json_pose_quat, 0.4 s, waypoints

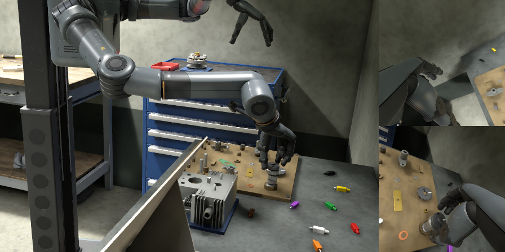R 676 -361 81, 0 0 -100, 74 67 0, 46, tips 17 16 124, 26 78 125, 6 78 124, -13 40 67. L 606 -12 363, 0 0 -100, -100 0 0, 96, tips 17 13 122, 29 -106 123, 6 -107 125, -18 -107 121. Base. Camera 523 -1417 522, -7 95 -32, 99 9 4
{"right": {"position": [0.676, -0.361, 0.081], "rotation": [0.001, -0.408, -0.913, 0.000], "gripper": 0.046, "thumb": [0.017, 0.016, 0.124], "index": [0.026, 0.078, 0.125], "middle": [0.006, 0.078, 0.124], "ring": [-0.013, 0.040, 0.067]}, "left": {"position": [0.606, -0.012, 0.363], "rotation": [0.000, 0.707, -0.707, 0.000], "gripper": 0.096, "thumb": [0.017, 0.013, 0.122], "index": [0.029, -0.106, 0.123], "middle": [0.006, -0.107, 0.125], "ring": [-0.018, -0.107, 0.121]}, "base": [0.000, 0.000, 0.000]}

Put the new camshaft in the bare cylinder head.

{"right": {"position": [0.676, -0.361, 0.076], "gripper": 0.042, "thumb": [0.017, 0.019, 0.124], "index": [0.026, 0.075, 0.125], "middle": [0.006, 0.075, 0.124], "ring": [-0.013, 0.041, 0.067]}}
